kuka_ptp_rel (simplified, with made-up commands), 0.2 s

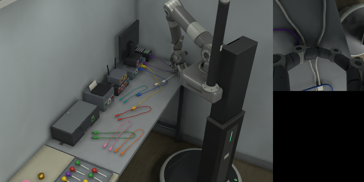R joints 2 64 -28 101 -122 -39 -45, 502 -221 17, -11 1 -99, -99 10 11, 0, tips 0 -12 158, 30 100 174, 0 6 161, -30 96 176. Torso joints 897. Base. Camera -971 1521 1523, 60 -54 -60, -66 -75 1

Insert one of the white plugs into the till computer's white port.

PTP_REL {A1 2.25, A2 0.46, A3 0.49, A4 -1.54, A5 -1.55, A6 -0.29, A7 0.08}
SET_index({index_x 0.0, index_y -1.9, index_z 0.5})
